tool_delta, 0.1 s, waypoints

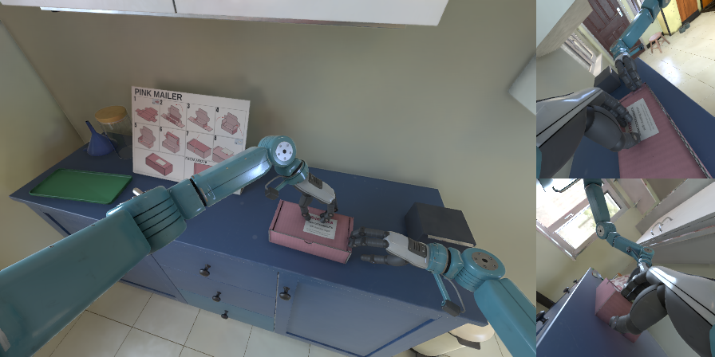R 229 513 277, -66 68 30, -62 -73 28, 43, tips 15 19 125, 21 77 125, 4 78 125. L 127 487 360, 4 100 -4, -99 4 14, 24, tips 17 -27 125, 21 -66 126, 4 -66 126. Base. Head 10 44. Camera 1362, 0 69 72, 100 0 0

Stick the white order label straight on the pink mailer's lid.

R501497504501500501485t500500500i499496500m500493500 L507501503500500501502t497501500i500500500m500500500 B500500500 E501501
